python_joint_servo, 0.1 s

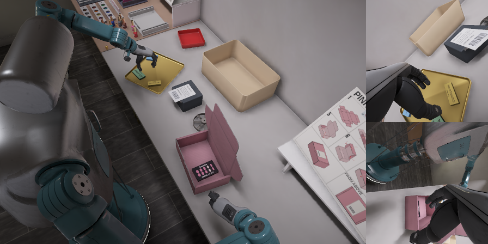R joints 38 48 -9 83 99 -104 -119, 471 -340 180, 39 30 -87, -57 82 3, 73, tips 15 3 124, 21 91 125, 4 90 125. L joints 55 89 -72 113 49 -38 50, 441 447 118, 0 -1 -100, -100 -9 0, 53, tips 15 -12 125, 21 -80 125, 4 -80 126. Torso joints 302. Base. Camera 229 -534 1030, 22 53 -81, 93 -38 1
right.servo_j([0.669, 0.841, -0.166, 1.456, 1.720, -1.810, -2.070])
right.gripper.move(0.073)
right.move_thumb(0.015, 0.003, 0.124)
right.move_index(0.021, 0.091, 0.125)
right.move_middle(0.004, 0.090, 0.125)
left.servo_j([0.952, 1.559, -1.261, 1.979, 0.859, -0.669, 0.876])
left.gripper.move(0.053)
left.move_thumb(0.015, -0.012, 0.125)
left.move_index(0.021, -0.080, 0.125)
left.move_middle(0.004, -0.080, 0.126)
torso.move(0.302)
base.move(0.000, 0.000, 0.000)

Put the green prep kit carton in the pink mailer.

right.servo_j([0.669, 0.841, -0.166, 1.456, 1.719, -1.810, -2.069])
left.servo_j([0.908, 1.622, -1.289, 1.946, 0.783, -0.627, 1.044])
left.move_thumb(0.015, -0.013, 0.125)
left.move_index(0.021, -0.081, 0.125)
left.move_middle(0.004, -0.081, 0.125)
